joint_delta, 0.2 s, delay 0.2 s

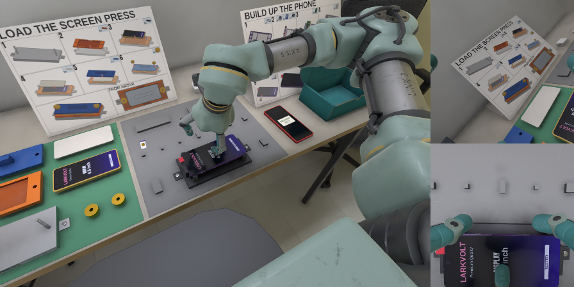R joints 100 48 -96 133 -136 102 -6, 444 -191 880, 34 0 -94, -46 -87 -17, 73, tips 0 -45 147, 39 22 146, -39 22 146. L joints 21 83 -19 126 -74 11 -116, 503 277 1046, 75 -66 -6, -66 -75 -1, 142, tips 0 82 147, 71 -41 147, -71 -41 147. Torso joints 254. Base. Head -27 49. Camera 94 -34 1286, 58 -30 -76, -45 -89 0

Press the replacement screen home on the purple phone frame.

R490499495503489496507501t500500500i500500500m500500500 B500500500
